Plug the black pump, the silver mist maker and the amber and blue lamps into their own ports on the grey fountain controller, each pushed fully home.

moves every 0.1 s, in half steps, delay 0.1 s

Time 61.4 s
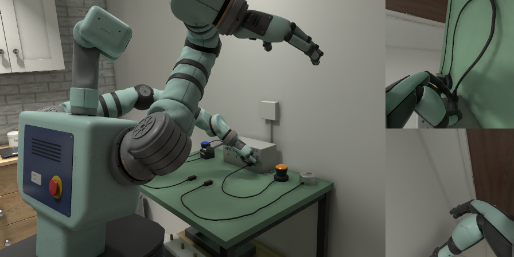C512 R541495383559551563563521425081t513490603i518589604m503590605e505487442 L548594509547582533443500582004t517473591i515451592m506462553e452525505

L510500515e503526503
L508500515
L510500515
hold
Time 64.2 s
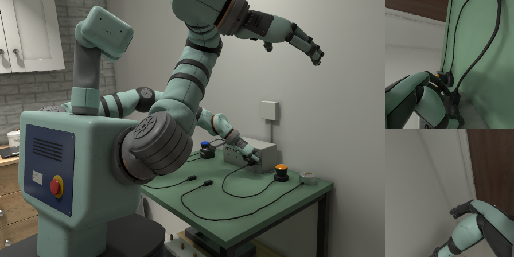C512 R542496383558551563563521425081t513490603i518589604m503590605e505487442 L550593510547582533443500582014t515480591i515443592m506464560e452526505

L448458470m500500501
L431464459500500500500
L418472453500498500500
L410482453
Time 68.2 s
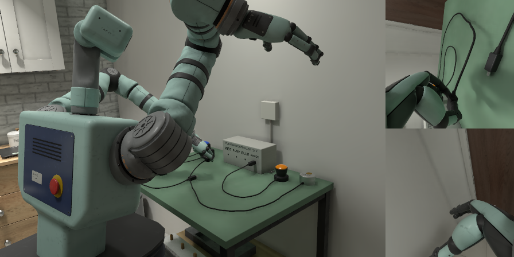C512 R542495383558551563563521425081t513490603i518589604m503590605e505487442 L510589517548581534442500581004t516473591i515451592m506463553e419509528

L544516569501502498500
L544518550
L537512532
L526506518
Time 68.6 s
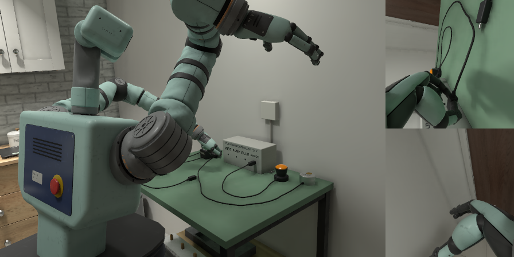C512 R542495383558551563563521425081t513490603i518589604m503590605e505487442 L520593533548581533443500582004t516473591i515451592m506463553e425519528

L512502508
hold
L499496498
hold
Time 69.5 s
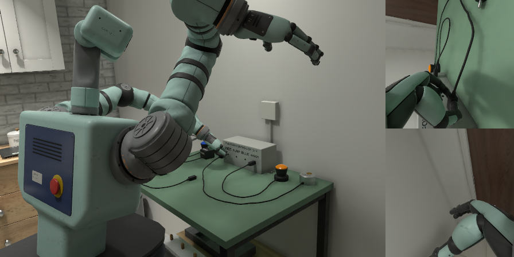C512 R542495383558551563563521425081t513490603i518589604m503590605e505487442 L525594537550581532446499584004t516473591i515451592m506463553e430524527

L505498506
L506498508
L508498509
L509498511
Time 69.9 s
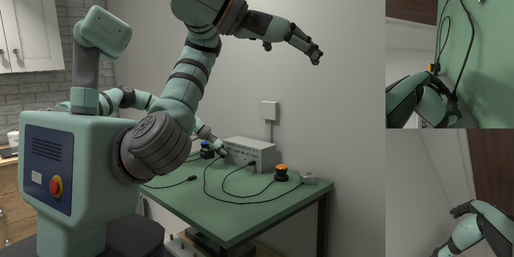C512 R541495383559551563563521425081t513490603i518589604m503590605e505487442 L526594538550581532446500584004t516473591i515451592m506463553e431525526

L511498514
L513498514
L513500514
L511500514
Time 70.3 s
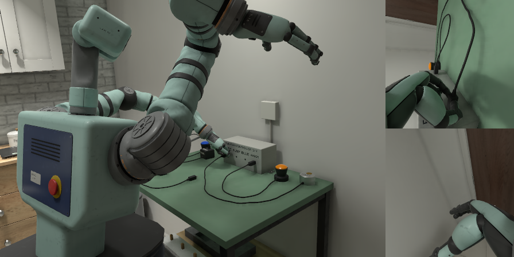C512 R541495383559551563563521425081t513490603i518589604m503590605e505487442 L528594539550581532446500584004t517473591i515451592m506463553e433527525

L514500515
L516500515
L513500514
hold
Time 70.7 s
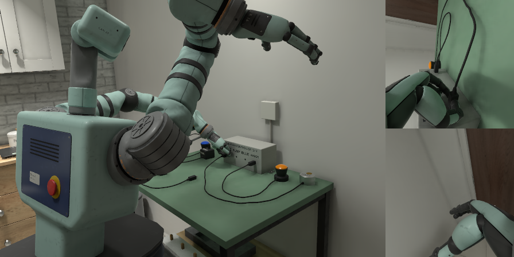C512 R541495383559551563563520425081t513490603i518589604m503590605e505488442 L529594540550581532446500584004t519473590i516451592m506463553e434529524

hold
L506500508
L503498503
L500498500
L497498497
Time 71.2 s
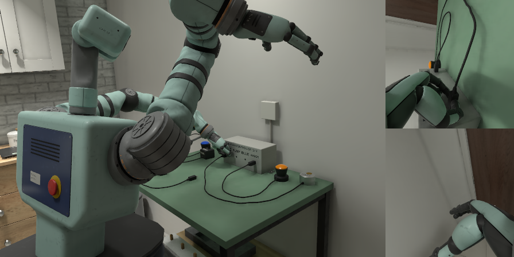C512 R541495383559551563563521425081t513490603i518589604m503590605e505488442 L529594540550581532446500584004t519473590i515451592m506463553e434528525

L497498495
hold
hold
L501498498t499488494i502512493
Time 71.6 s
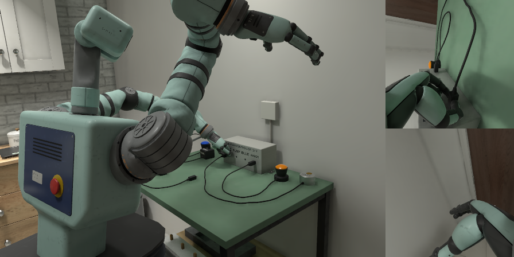C512 R542495383558551563563521425081t513490603i518589604m503590605e505487442 L529594540550580533446499584004t518473591i515451592m506463553e433527525

L504498501t501500500i500501500
L504498501500502500500t500501500i499499500
Lt500502500i498498500
Lt499502500i499498500
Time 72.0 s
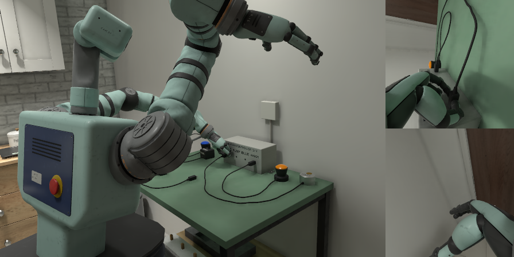C512 R541495383559551563563521425081t513490603i518589604m503590605e505487442 L529594540550581532446500584005t519474591i516451593m506463553e434528525

Lt499503500i499497500
Lt498505500i499494499m500501503
Lt497503500i499495499m500500505
Lt497500500m500500505
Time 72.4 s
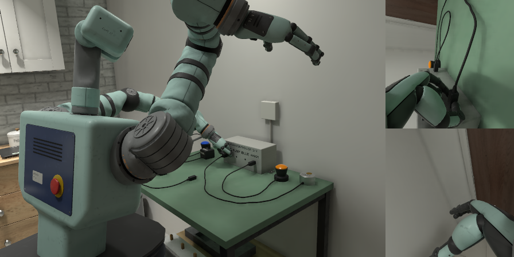C512 R542495383558551563563521425081t513490603i518589604m503590605e505487442 L529594540550581532447500585010t518478591i515447592m506463553e434528525

L497494497t497500500i499497500m500500505
L492484493t498501500i500497500m500500505
L482472489
L466462480
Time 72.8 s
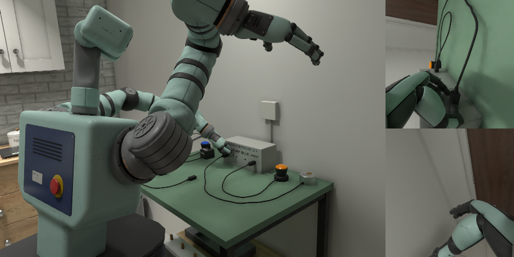C512 R542496383558551563563521425081t513490603i518589604m503590605e505487442 L529593539550581532446500584013t515479591i514443592m506463560e433526525

L450460473
L430466467
L416474465499502502500
L410482467497504503500
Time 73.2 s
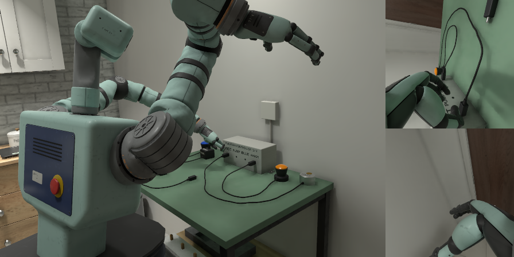C512 R542495383558551563563521425081t513490603i518589604m503590605e505487442 L519586534550580532446499584015t514480591i514441592m506463562e422515528

L405488468497504503500
L403494469497504503500
L404496472499504504500
L403500474499504504500
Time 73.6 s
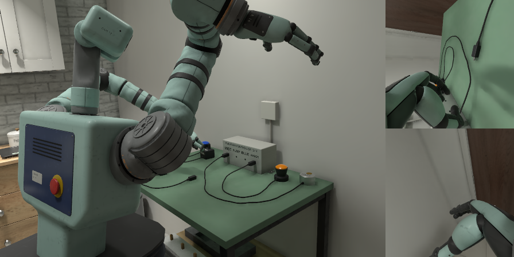C512 R542495383558551563563521425081t513490603i518589604m503590605e505487442 L496583526550581530448500586015t514480591i514441592m506463562e400505531

L403504476497504503500
L402506478497504503500
L406508479499504504500
L416510480499504504500
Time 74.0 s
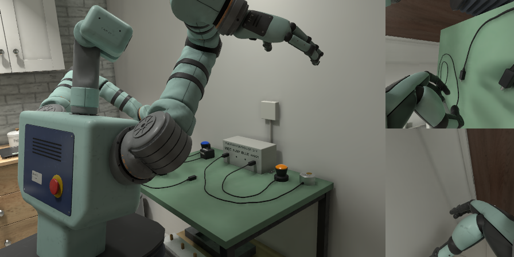C512 R542495383558551563563521425081t513490603i518589604m503590605e505487442 L477584522550582529450500587015t514480591i514441592m506463562e387504532

L430512484
L447514489499502504500
L465514492
L482508497
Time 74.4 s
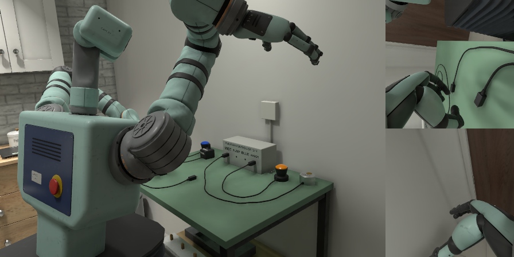C512 R541495383558551563563520425081t513490603i518589604m503590605e505487442 L462587519549583527452500588015t514480591i514441592m506463562e374504530

L492502498
hold
hold
hold
hold
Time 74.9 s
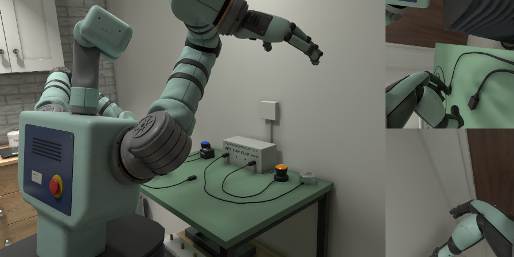C512 R542495383558551563563520425081t513490603i518589604m503590605e505487442 L459589519548583527452499588015t514480591i514441592m506463562e372505530

L508516500
L513536504
L515546504498500499500
L513550504t500497500i500503500
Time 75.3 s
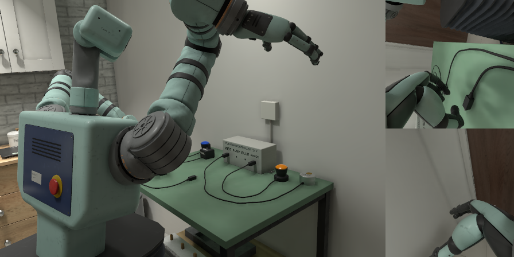C512 R542495383558551563563521425081t513490603i518589604m503590605e505487442 L461594519548584527452500588015t514480591i514441592m506463562e375508532

L506542502t500495500i500505500
L501526498i500505500
L499512498i500505500
Lt500498500i500505500
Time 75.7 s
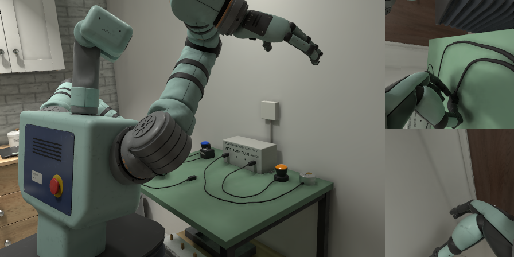C512 R542495383558551563563520425081t513490603i518589604m503590605e505487442 L463603520548584526452500588008t514475591i515447592m506463562e378517536

Li500505500
Lt501498500i501505500
Lt500502499i500501499
Lt501493496i502508495m500500499
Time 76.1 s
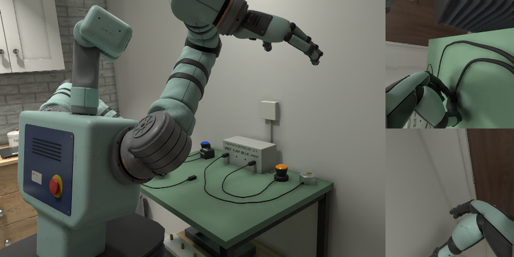C512 R542495383558551563563520425081t513490603i518589604m503590605e505487442 L463603520548584526452500588005t515474591i515451592m506463562e378517536

Lt501484491i503514490m500500497
Lt502479488i504518487
L501494496m500500497
L505484497t503478487i504520486m500500497
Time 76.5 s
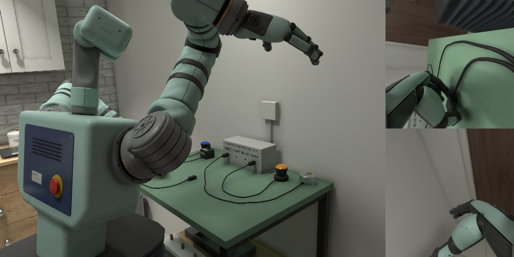C512 R542495383558551563563520425081t513490603i518589604m503590605e505487442 L463603520548584526452500588004t514473590i516451591m506463559e378517536

L513472498
L531462494m500500497
L548460491
L567462491500496500500
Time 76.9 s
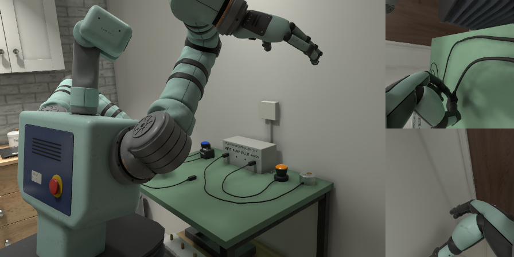C512 R541495383559551563563520425081t513490603i518589604m503590605e505487442 L468597519548584526452500588004t514473591i516451592m506463556e381513535

L584464491i504521484m500500498
L592470491502496499500
L596476493502494499500
L597482495501494498500m500499498
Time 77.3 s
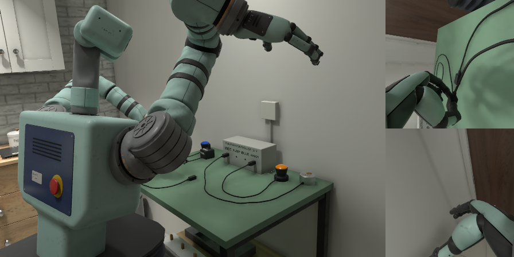C512 R542495383559551563563520425081t513490603i518589604m503590605e505487442 L486591518547584528449500586004t514473591i516451592m506463554e396508533

L597486497501494498500
L596494501501494498500
L596500505501494496500
L592508512
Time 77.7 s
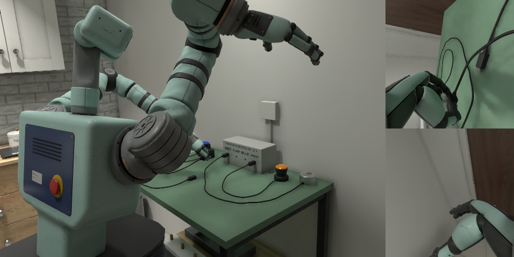C512 R542495383559551563563521425081t513490603i518589604m503590605e505487442 L508589518546584530446500584004t514473591i516451592m506462552e416508528

L586512519502496499500
L570516523
L555516525
L537510523
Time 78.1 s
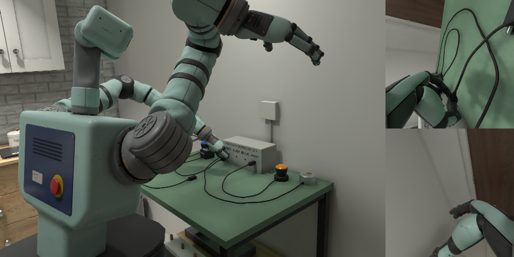C512 R542496383558551563563521425081t513490603i518589604m503590605e505487442 L526593522545583531444500583004t514473591i516451592m506462552e431516523

L522504519
L509500511
hold
L498498499
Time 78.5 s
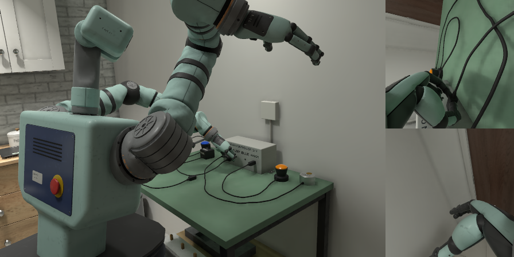C512 R542495383558551563563521425081t513490603i518589604m503590605e505487442 L531594526546583531444500583004t514473591i516451592m506462552e436521521

hold
L498498499501498498500
L501498504501492498500
L504498509501488498500
L506496508500492500500
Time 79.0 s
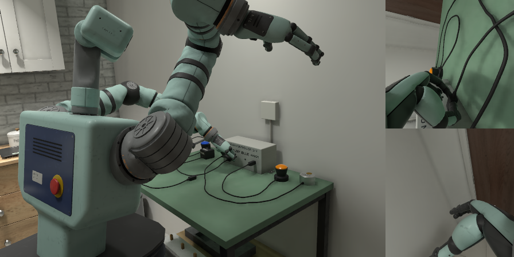C512 R542495383558551563563521425081t513490603i518589604m503590605e505487442 L531594526546583533442500581004t514473591i516451592m506462552e436521521

L507496506
L505498506
L506498508
L505498510
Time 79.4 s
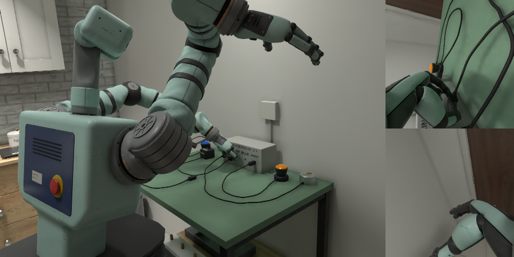C512 R542495383558551563563521425081t513490603i518589604m503590605e505487442 L533594528545583534439500579004t515473591i516451592m506462552e438522520

L507500512
L509500513
L510498515
L512498516
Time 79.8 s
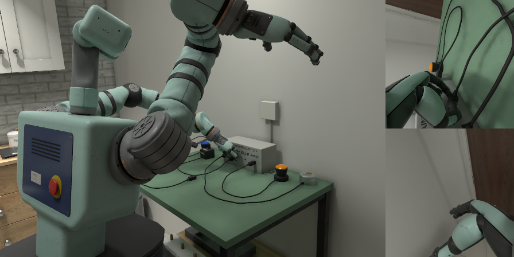C512 R541495383559551563563521425081t513490603i518589604m503590605e505487442 L534595529544583534439500579004t516473591i516451592m506462552e439524520

L512498516
L511500514
L512500516
hold
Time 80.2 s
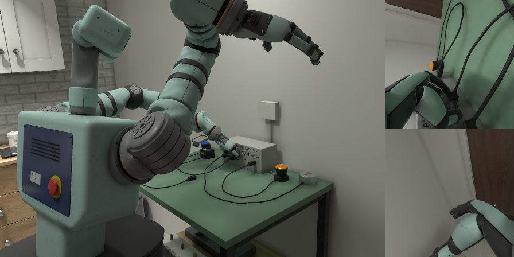C512 R541495383559551563563521425081t513490603i518589604m503590605e505487442 L535594530545583534439500579004t517473590i516451592m506462552e441525519

hold
hold
hold
L504500509
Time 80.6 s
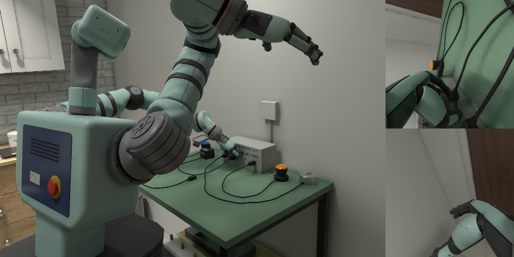C512 R541495383559551563563521425081t513490603i518589604m503590605e505488442 L536594530545583534439500579004t518473590i516451592m506462552e441526518

L501500504
L498500501
L496500499
L495498496
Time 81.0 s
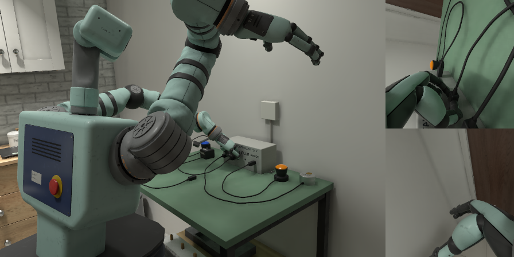C512 R542496383558551563563521425081t513490603i518589604m503590605e505487442 L536594530545583534439500579004t517473590i516451592m506462552e440525519

hold
L496498499
hold
Lt500483490i503517488
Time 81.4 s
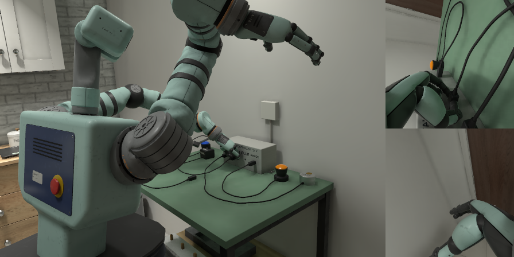C512 R542496383558551563563521425081t513490603i518589604m503590605e505487442 L536594530545583534439500579004t517473591i516451593m506462552e440524519

L500498500t500494497i501506497
L504498501t500501500i500499500
L503498503t500501500
Lt500502500i500497500
Lt500503500i500497500
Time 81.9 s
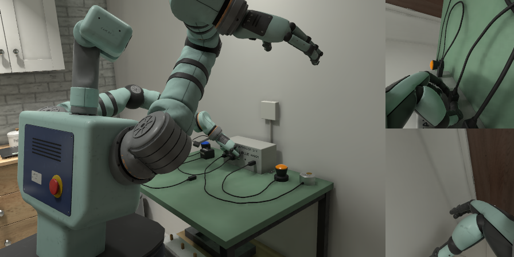C512 R542495383558551563563521425081t513490603i518589604m503590605e505487442 L536594530545583534439500579006t517474591i516450593m506462552e441525518

Lt499506500i499493499m500501502
Lt498504500i499495499m500501505
Lt498501500m500502506
Lt498499500m500501506
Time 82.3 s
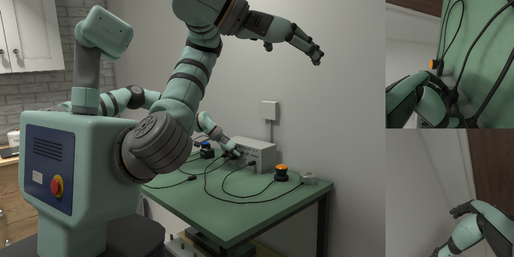C512 R542496383558551563563521425081t513490603i518589604m503590605e505487442 L536595530544583534439500579013t516479590i515444592m506463554e441525518

L496494499t498502500i499497500m499500505
L490484493t499502500
L481470486m500500502
L464460475
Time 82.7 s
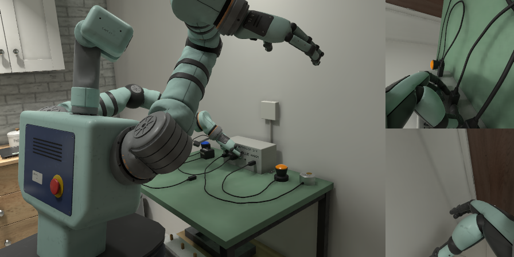C512 R542496383558551563563521425081t513490603i518589604m503590605e505487442 L536593530545583535439500579014t514479590i514442592m505464561e440523519

L448456464m500500501
L431464453
L418474447
L412484445498502499500
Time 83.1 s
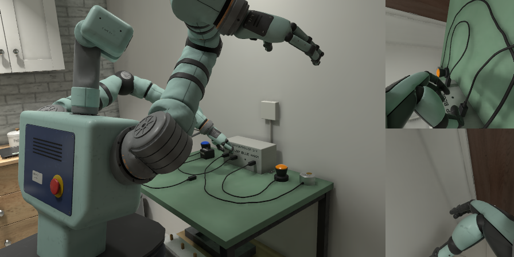C512 R542495383558551563563521425081t513490603i518589604m503590605e505487442 L525585523545582535439500579015t514480590i514441592m505464562e430510521

L410492445
L408500444499502502500
L410506445
L419510449
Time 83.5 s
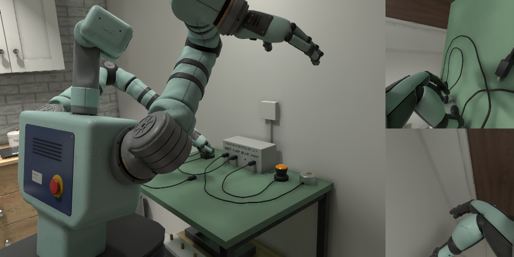C512 R542495383558551563563521425081t513490603i518589604m503590605e505487442 L503584509546582535439500579015t514480590i514441592m505464562e413500525

L431514459500502500500
L448518470
L466518480
L484510489
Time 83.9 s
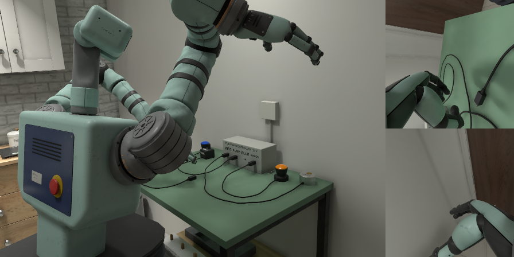C512 R542495383558551563563521425081t513490603i518589604m503590605e505487442 L491587502546582535440500580015t514480590i514441592m505464562e408501528

hold
L499498498
hold
hold
hold
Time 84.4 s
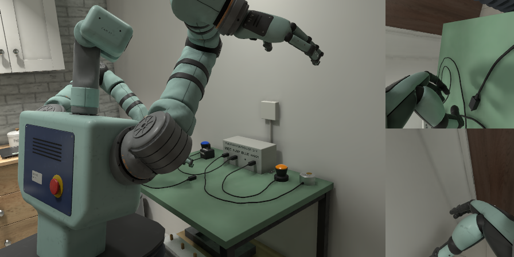C512 R542495383558551563563521425081t513490603i518589604m503590605e505487442 L489589501546582534440500580015t514480590i514441592m505464562e407502528

L505516504
L510534507
L510546509
L508550507499502502500t500497500i500503500e523548513
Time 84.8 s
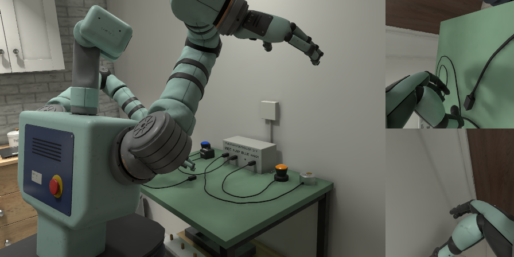C512 R542495383558551563563521425081t513490603i518589604m503590605e505487442 L491596503546582534440500580015t514480590i514441592m505464562e410509531

L505542504t500495500i500505500e518540509
L500528500e510530507
L499512498i500505500e505514504
Li500505500
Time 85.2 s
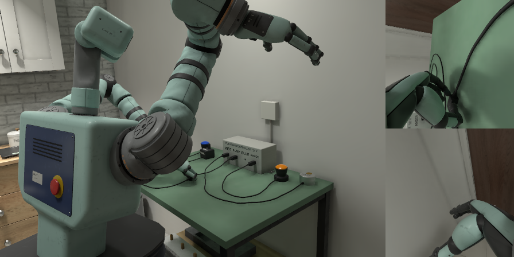C512 R542495383558551563563521425081t513490603i518589604m503590605e505487442 L492603503545583533441500581009t514476590i514446592m505464562e413514532

Lt500499500i500505500
Lt501498500i501505500
Lt501497500i501505500
Lt500501500i500501500
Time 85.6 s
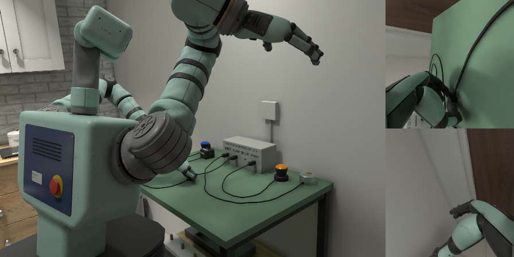C512 R542495383558551563563521425081t513490603i518589604m503590605e505487442 L491603503545583534441500580005t515474591i515450592m505464562e413514532

L498498499t500493496i501508495m500500499
Lt501485491i503515489m500500497
Lt503479487i505519485
Lm500500497
L501488498t503478487i505520485m500500497
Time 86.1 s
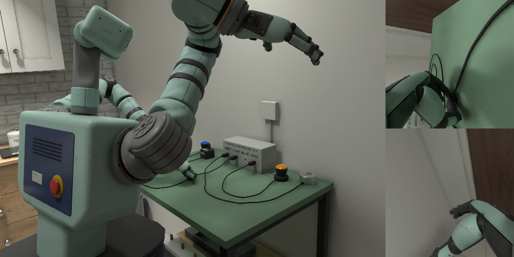C512 R542495383558551563563521425081t513490603i518589604m503590605e505487442 L491603503545583534441500580004t515473590i515451592m505464560e413514532

L504474499
L516462501m500500497
L535454502
L556452502501500498500
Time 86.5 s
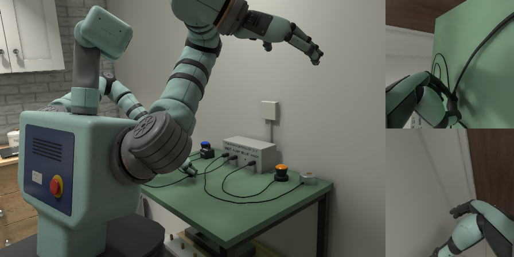C512 R542495383559551563563520425081t513490603i518589604m503590605e505487442 L493599503545583534441500580003t515473591i515451592m505463557e413511531

L576456505501502498500m500500498
L590466512
L596480515502502499500
L594494521502504499500m500499499
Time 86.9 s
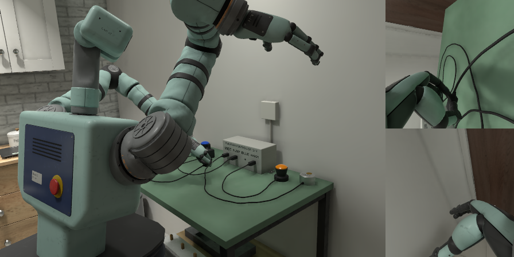C512 R542495383559551563563521425081t513490603i518589604m503590605e505487442 L509590505546582533441500581003t515473591i515451592m505463554e423506524

L590506528
L578514533
L563518533501500496500
L547516531
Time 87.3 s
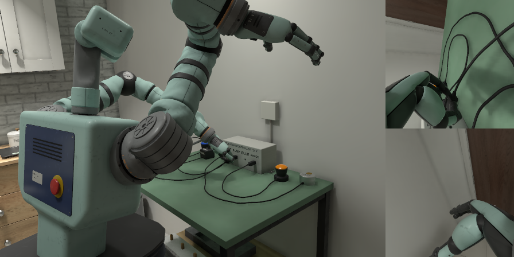C512 R542496383558551563563521425081t513490603i518589604m503590605e505487442 L529591511546582533443499582004t515473591i515451592m505463553e436514518

L531510524
L516504515
hold
hold
